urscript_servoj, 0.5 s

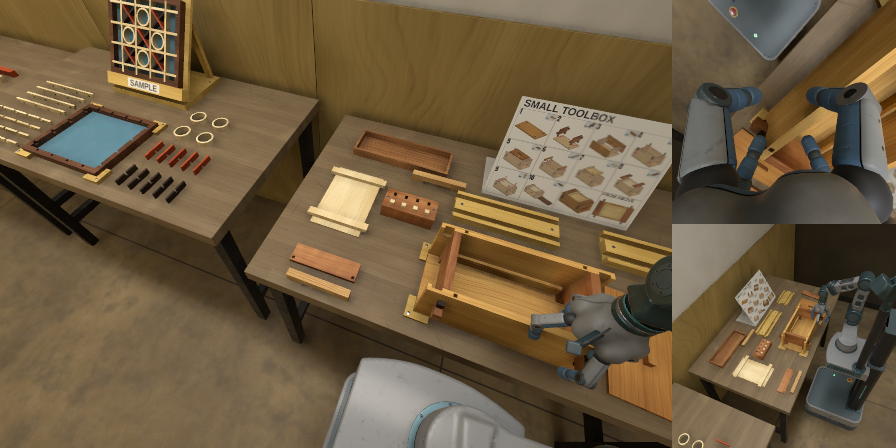R joints 86 -87 -10 138 0 52 1, 309 -161 948, 1 0 -100, 100 0 1, 84, tips 0 -51 157, 52 0 157, 0 51 157, -52 0 158. Torso joints 582. Base. Head 22 54. Camera 7 190 1544, 55 22 -81, 37 -93 0
servoj([1.4990, -1.5197, -0.1809, 2.4165, -0.0006, 0.8997, 0.0230])
rq_move(122)
set_thumb([0.000, -0.051, 0.157])
set_index([0.052, 0.000, 0.157])
set_middle([0.000, 0.051, 0.157])
set_ring([-0.052, 0.000, 0.158])
set_torso([0.582])
set_base([0.000, 0.000, 0.0000])
set_head([0.3832, 0.9432])

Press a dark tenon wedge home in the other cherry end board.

servoj([1.4032, -1.9256, -0.1126, 2.3379, -0.0002, 0.9121, 0.5228])
set_base([0.000, 0.000, -0.0001])
